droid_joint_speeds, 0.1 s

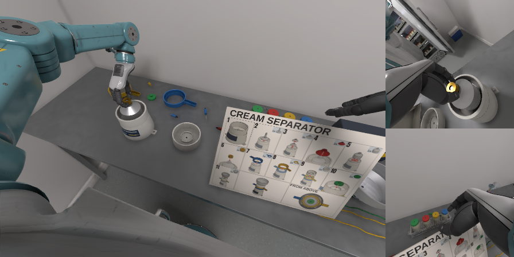R joints 54 46 -33 139 35 -108 110, 476 -213 334, 44 43 -79, 71 -71 0, 26, tips 15 19 124, 15 75 126, 7 44 74. L joints 98 42 -114 52 116 -110 -164, 462 416 177, 0 0 -100, 99 14 0, 22, tips 15 -28 124, 24 -65 125, 6 -66 125. Torso joints 342. Base. Head 20 53. Camera 126 25 590, 57 20 -80, 34 -94 0

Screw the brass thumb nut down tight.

[0.00, 0.00, 0.00, 0.00, 0.00, 0.00, 0.00, 0.74, 0.000, 0.000, 0.000, 0.000, 0.000, 0.000, 0.000, 0.000, 0.000, 0.00, 0.00, 0.00, 0.00, 0.00, 0.00, 0.00, 0.75, 0.001, 0.015, -0.001, 0.008, -0.012, -0.001, 0.000, -0.010, -0.001, 0.000, 0.000, 0.000, 0.00, 0.00, 0.00]
